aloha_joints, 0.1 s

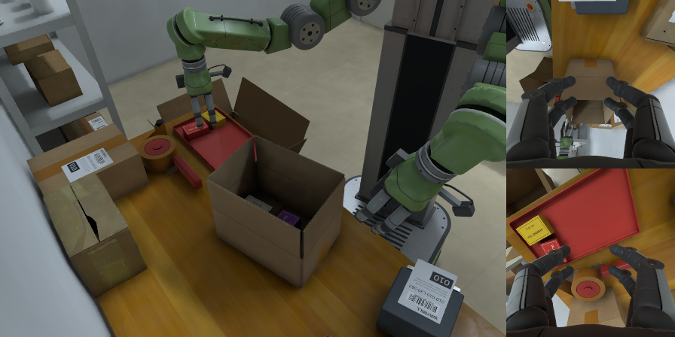R joints 30 -12 70 51 55 -141 -26, 453 -408 886, 0 1 -100, 62 78 0, 57, tips 19 -37 147, 18 37 146, -18 37 146, -18 -36 146. L joints 7 18 49 52 104 -165 -97, 587 154 990, 1 -43 -91, 100 3 0, 44, tips 19 30 147, 18 -30 146, -18 -30 147, -18 31 146. Torso joints 710. Base. Camera 1056 298 1536, -54 -49 -69, -62 78 -7
[0.125, 0.315, 0.853, 0.905, 1.809, -2.874, -1.689, 0.35, 0.019, 0.030, 0.147, 0.018, -0.030, 0.146, -0.018, -0.030, 0.147, -0.018, 0.031, 0.146, 0.519, -0.204, 1.219, 0.887, 0.959, -2.458, -0.461, 0.46, 0.019, -0.037, 0.147, 0.018, 0.037, 0.146, -0.018, 0.037, 0.146, -0.018, -0.036, 0.146, 0.710, 0.000, 0.000, 0.000]

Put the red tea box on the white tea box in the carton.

[0.124, 0.316, 0.852, 0.905, 1.808, -2.874, -1.689, 0.35, 0.019, 0.030, 0.147, 0.018, -0.030, 0.146, -0.018, -0.030, 0.147, -0.018, 0.031, 0.146, 0.652, -0.100, 1.007, 0.935, 0.864, -2.341, -0.820, 0.46, 0.019, -0.037, 0.147, 0.018, 0.037, 0.146, -0.018, 0.037, 0.146, -0.018, -0.037, 0.146, 0.710, 0.000, 0.000, 0.000]
